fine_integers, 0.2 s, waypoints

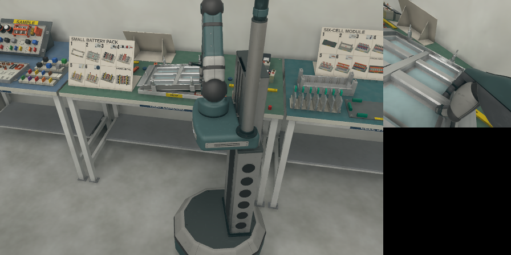R 75 -480 937, 17 -8 -98, -25 -97 3, 12, tips 15 24 124, 16 58 125, 6 45 62. Base. Camera 220 1230 1947, -4 -78 -63, -100 6 -1
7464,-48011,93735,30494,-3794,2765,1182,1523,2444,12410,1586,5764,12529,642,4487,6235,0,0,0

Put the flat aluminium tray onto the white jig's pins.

7522,-47935,93774,30551,-3562,2651,0,1797,5408,11402,2183,2856,11024,638,4487,6222,-1,0,-1
